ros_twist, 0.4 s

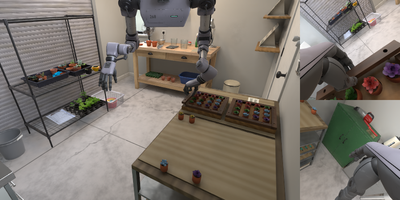R 259 -290 214, 0 0 -100, 100 0 0, 96, tips 15 -12 123, 26 105 124, 5 106 125, -16 106 122, -40 102 103. L 19 188 73, -3 -6 -100, 36 93 -7, 18, tips 15 -30 124, 22 -63 125, 5 -64 125, -12 -43 56, -28 -40 51. Base. Camera 1174 149 622, -86 -19 -46, -21 98 -2

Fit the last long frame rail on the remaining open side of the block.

right_twist: {linear: {x: 0.000, y: 0.000, z: 0.000}, angular: {x: 0.00, y: 0.00, z: 0.00}}
right_gripper: {position: 0.096}
right_thumb: {thumb_x: 0.000, thumb_y: 0.000, thumb_z: 0.000}
right_index: {index_x: 0.000, index_y: 0.000, index_z: 0.000}
right_middle: {middle_x: 0.000, middle_y: 0.000, middle_z: 0.000}
right_ring: {ring_x: 0.000, ring_y: 0.000, ring_z: 0.000}
right_little: {little_x: 0.000, little_y: 0.000, little_z: 0.000}
left_twist: {linear: {x: 0.000, y: 0.001, z: -0.009}, angular: {x: 0.00, y: 0.00, z: 0.01}}
left_gripper: {position: 0.004}
left_thumb: {thumb_x: 0.000, thumb_y: 0.003, thumb_z: 0.001}
left_index: {index_x: 0.000, index_y: 0.000, index_z: 0.000}
left_middle: {middle_x: 0.000, middle_y: 0.000, middle_z: 0.000}
left_ring: {ring_x: 0.000, ring_y: 0.000, ring_z: 0.000}
left_little: {little_x: 0.000, little_y: 0.000, little_z: 0.000}
cmd_vel: {linear: {x: 0.000, y: 0.000}, angular: {z: 0.000}}
